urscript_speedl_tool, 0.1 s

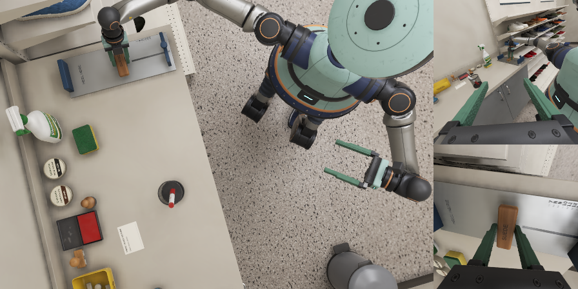R -332 1257 419, -9 96 -26, 95 16 28, 39. L 349 1012 59, -88 25 40, 44 15 89, 80. Camera 1289, 1 100 9, 100 -1 0

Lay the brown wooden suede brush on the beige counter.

speedl(in_tool([0.000, 0.000, 0.000, 0.00, 0.00, 0.00]), a=5) # right
rq_move(168) # right
speedl(in_tool([0.000, 0.000, 0.000, 0.00, 0.00, 0.00]), a=5) # left
rq_move(0) # left
